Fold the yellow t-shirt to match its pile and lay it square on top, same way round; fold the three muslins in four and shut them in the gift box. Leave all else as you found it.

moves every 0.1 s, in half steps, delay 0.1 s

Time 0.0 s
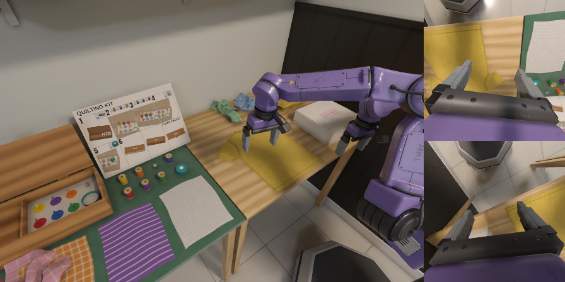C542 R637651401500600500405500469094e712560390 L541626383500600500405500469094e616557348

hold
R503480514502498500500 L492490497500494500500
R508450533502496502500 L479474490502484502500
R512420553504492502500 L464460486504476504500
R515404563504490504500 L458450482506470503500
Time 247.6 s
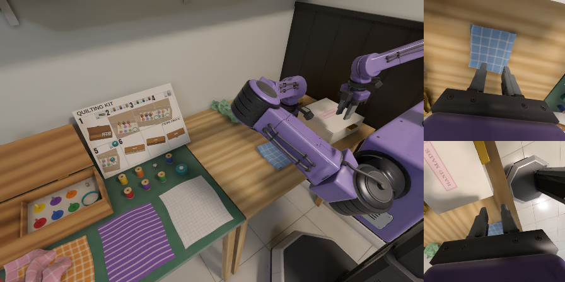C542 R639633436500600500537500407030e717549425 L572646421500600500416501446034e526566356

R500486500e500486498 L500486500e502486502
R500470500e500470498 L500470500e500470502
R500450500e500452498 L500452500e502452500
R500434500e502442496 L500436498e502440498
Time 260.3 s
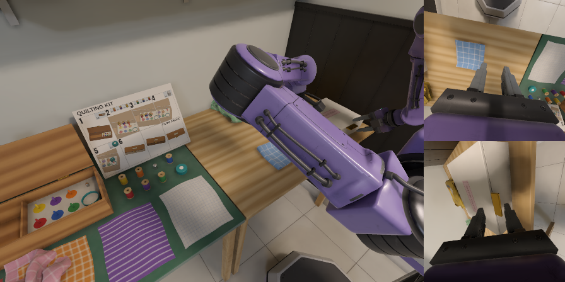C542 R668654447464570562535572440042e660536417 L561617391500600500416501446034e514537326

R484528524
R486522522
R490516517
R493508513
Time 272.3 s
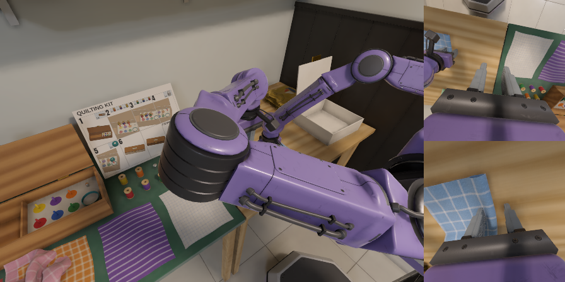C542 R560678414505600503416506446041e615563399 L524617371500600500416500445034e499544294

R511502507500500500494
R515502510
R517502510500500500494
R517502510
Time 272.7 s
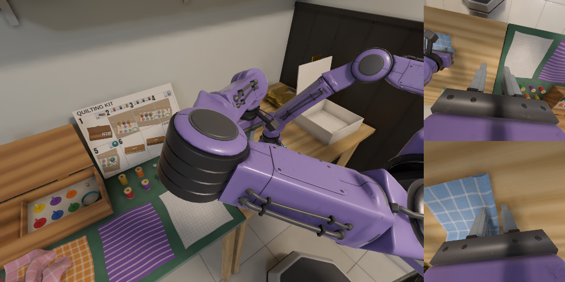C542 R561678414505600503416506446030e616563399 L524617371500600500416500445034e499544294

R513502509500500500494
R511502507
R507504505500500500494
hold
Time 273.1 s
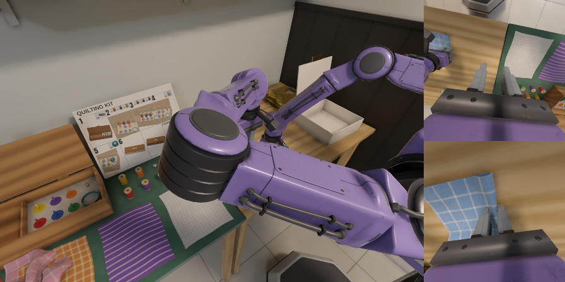C542 R563678416505600503416506446018e616562400 L524617371500600500416500445034e499544294

R504504502500500500496
hold
R502504500500500500497
hold
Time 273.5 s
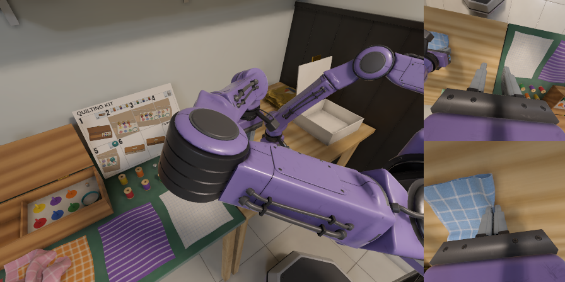C542 R564678416505600503416506446007e617561400 L524617371500600500416500445034e499544294

hold
hold
R504484502502498496497
R506464503503498494500
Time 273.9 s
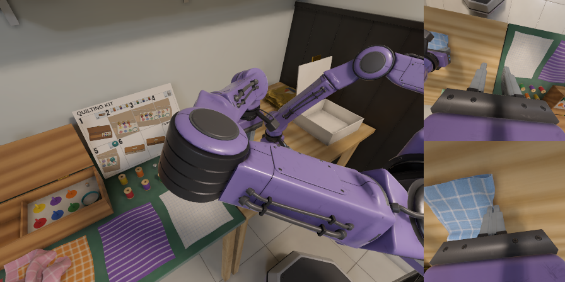C542 R564678416505600503416506446002e617561400 L524617371500600500416500445034e499544294

R511444507503500492500e508456499 L500500500
R513434509503500494504e512448501
R519430510503500494500e519444504
R522430514504500496500
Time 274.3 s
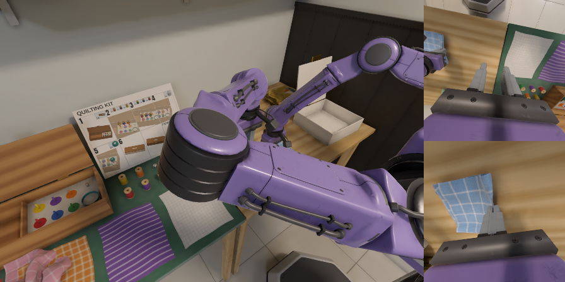C542 R565670417508600505416510446002e617556400 L524617371500600500416500445034e499544294

R528428517504500496500
R530426521502500496500
R532424521502500496500
R532422521
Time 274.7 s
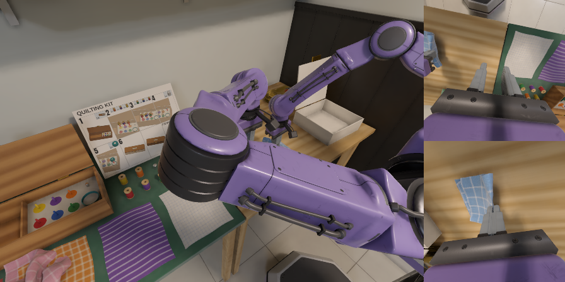C542 R570657420511599507417513446002e622544401 L524617371500600500416500445034e499544294

R534420520
R537420522
R539420524e551444507
R539420526e555448506
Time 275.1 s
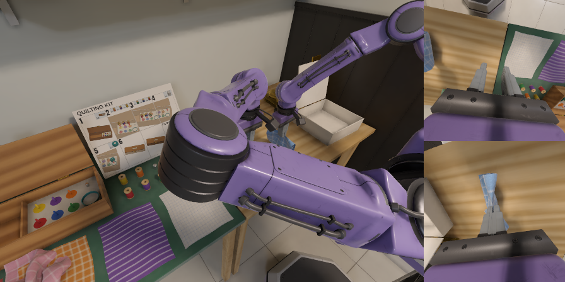C542 R575646423511599508417513446002e627536401 L524617371500600500416500445034e499544294

R541422530e557452506
R544424532e557454504
R546428533e557458504
R544432534
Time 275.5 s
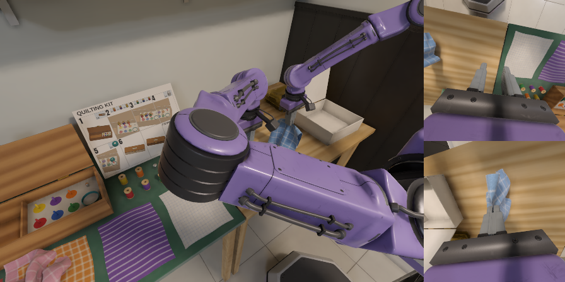C542 R582632428511599508417513446002e638526402 L524617371500600500416500445034e499544294

R533452525
hold
R509490505
hold
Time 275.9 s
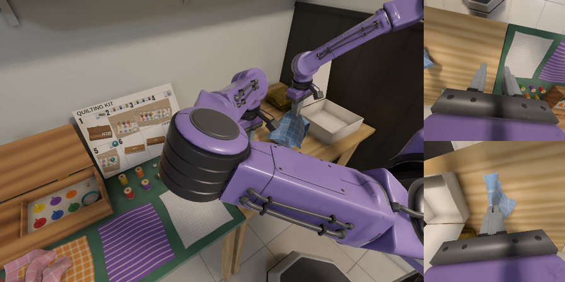C542 R586626431511599507417513446002e643523402 L524617371500600500416500445034e499544294

hold
hold
hold
hold
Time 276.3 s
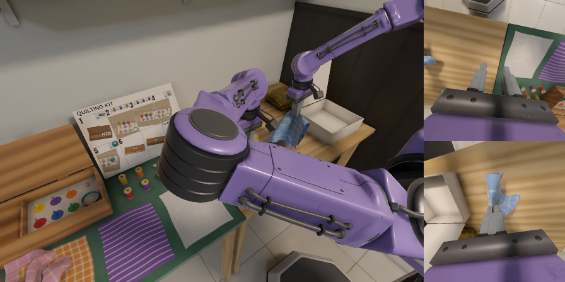C542 R587626431511599507417514446002e643523402 L524617371500600500416500445034e499544294

hold
hold
hold
R500500500
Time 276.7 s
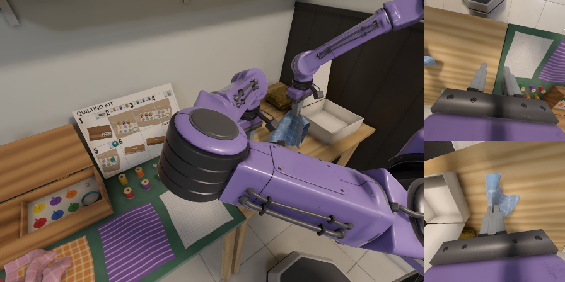C542 R587626431511599507417514446002e643523402 L524617371500600500416500445034e499544294

hold
hold
hold
hold
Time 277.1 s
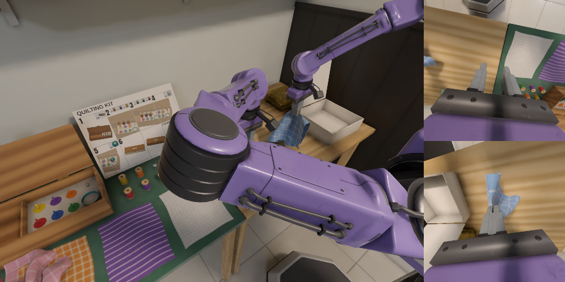C542 R587626432511599507417514446002e643523402 L524617371500600500416500445034e499544294

hold
hold
hold
hold
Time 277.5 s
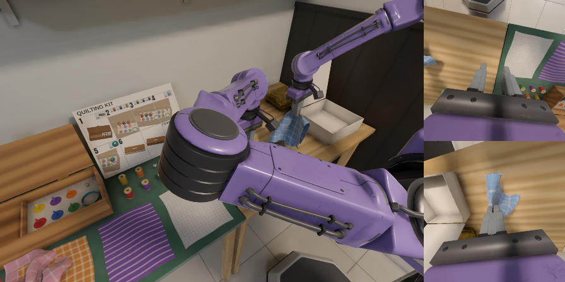C542 R586626431511599507417514446002e643523402 L524617371500600500416500445034e499544294

hold
hold
hold
R484474498500500504500
R465448494503500508500
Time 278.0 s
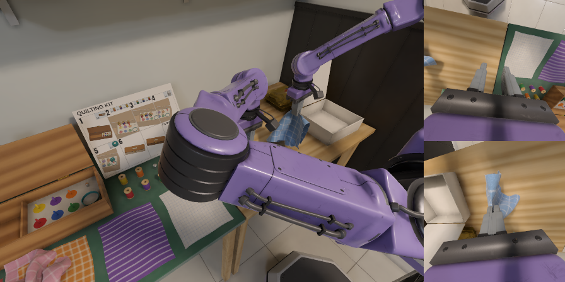C542 R586626431511599507417514446002e643523402 L524617371500600500416500445034e499544294

R447428492503500512500
R437426491503500512500
R433434491503500512500
R429444494503500512500
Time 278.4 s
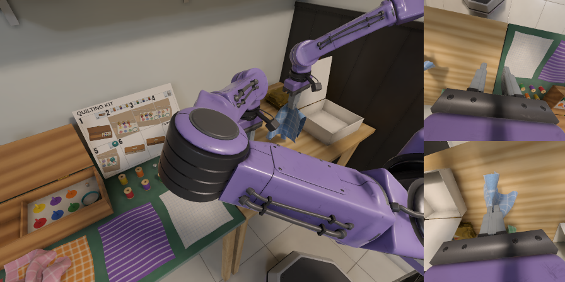C542 R579616430506599509416510446002e643520399 L524617371500600500416500445034e499544294

R425452494503500514500e479504492
R421458494503498514500
R415462495505498513500
R411468497505498513500
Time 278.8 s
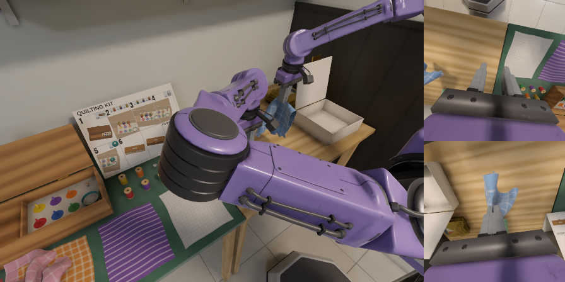C542 R567608429499599511416505446002e640520397 L524617371500600500416500445034e499544294

R405474500505500513500
R407480500505500513500
R430486499
hold
